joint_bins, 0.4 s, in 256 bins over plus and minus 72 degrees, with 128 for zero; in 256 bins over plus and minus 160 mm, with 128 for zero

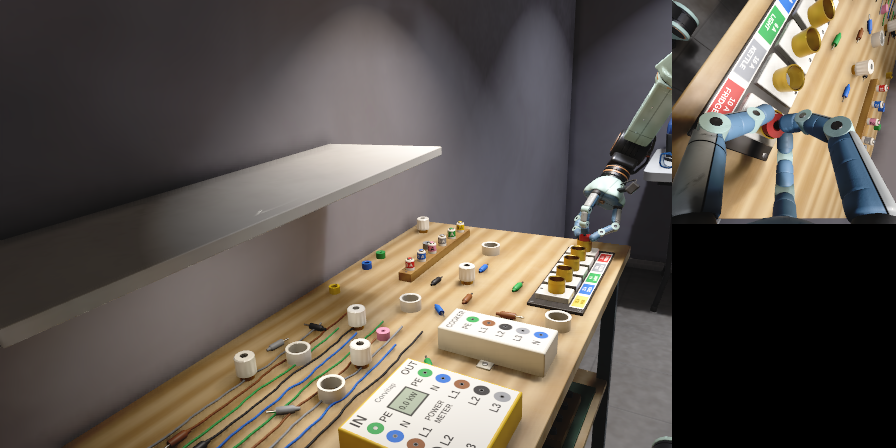R joints 46 17 115 49 75 -86, 343 -140 69, 24 67 -71, 93 4 36, 13, tips 0 -20 146, 3 1 139, -17 11 146. Torso joints 164. Base. Camera 114 1143 514, 58 -76 -30, -81 -58 -9

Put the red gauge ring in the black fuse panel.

128 128 128 128 128 128 44 128 115 132 135 132 130 116 140 133 128 128 128 128
